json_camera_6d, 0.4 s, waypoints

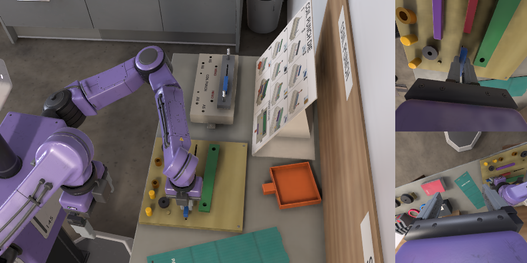R -205 159 882, 6 58 82, 23 -80 55, 94. L -30 207 1235, 6 59 81, 99 6 -12, 12. Base. Camera 1148, -6 -59 -81
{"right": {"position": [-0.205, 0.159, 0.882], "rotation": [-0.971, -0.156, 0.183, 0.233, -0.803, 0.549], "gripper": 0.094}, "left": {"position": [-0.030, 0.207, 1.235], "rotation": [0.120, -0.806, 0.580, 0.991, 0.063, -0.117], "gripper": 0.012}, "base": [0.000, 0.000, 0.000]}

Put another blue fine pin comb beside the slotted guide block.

{"right": {"position": [-0.205, 0.159, 0.882], "rotation": [-0.973, -0.151, 0.176, 0.225, -0.797, 0.561], "gripper": 0.094}, "left": {"position": [-0.014, 0.109, 1.224], "rotation": [0.113, -0.807, 0.580, 0.992, 0.060, -0.110], "gripper": 0.000}, "base": [0.000, 0.000, 0.000]}
